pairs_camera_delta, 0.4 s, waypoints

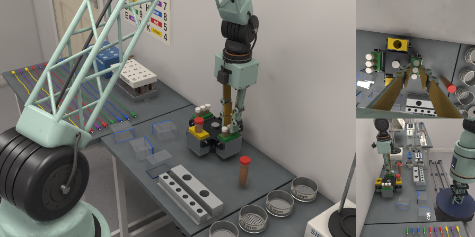R 178 15 1395, -1 84 54, 56 45 -69, 30. Camera 913, 1 -84 -54

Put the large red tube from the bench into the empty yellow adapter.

position x=+1 y=-17 z=-18 rotation rx=+0.1 ry=+0.6 rz=+0.0 grip=+1
